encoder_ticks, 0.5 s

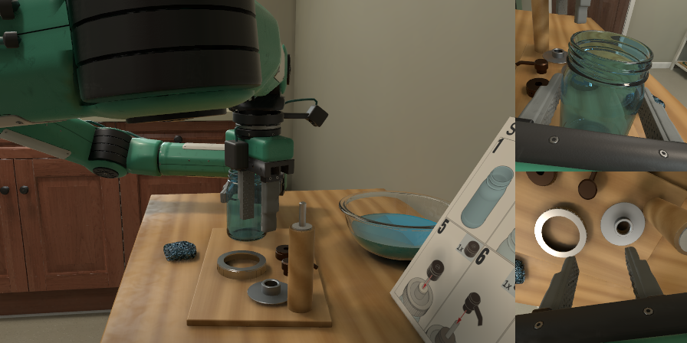R joints 101 46 -101 107 -83 84 53, 561 -212 119, 0 0 -100, 12 -99 0, 50. L joints 61 12 -58 50 136 -98 88, 626 -19 86, -61 -79 -11, -79 61 0, 76. Torso joints 527. Base. Camera 295 -799 343, 40 89 -24, 91 -41 1
3202,2569,896,3271,1098,3009,2657,50,2744,2185,1394,2620,3597,939,3055,76,527,0,0,2048

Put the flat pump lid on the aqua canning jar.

3196,2595,867,3266,1082,2985,3216,50,2743,2184,1393,2619,3594,940,3050,66,528,0,0,2048
